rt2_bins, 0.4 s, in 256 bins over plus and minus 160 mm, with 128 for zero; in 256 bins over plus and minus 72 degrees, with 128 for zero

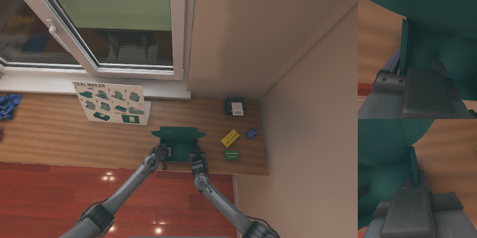R 384 -113 764, 65 -4 -76, -1 -100 4, 15. L 374 90 757, 23 -2 -97, -3 -100 2, 79. Base. Head 0 69. Camera 216 0 1725, 36 0 -93, 0 -100 0

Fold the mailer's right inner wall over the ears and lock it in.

0 128 129 138 130 128 128 143 128 128 128 128 128 128 39 128 128 128 128 128
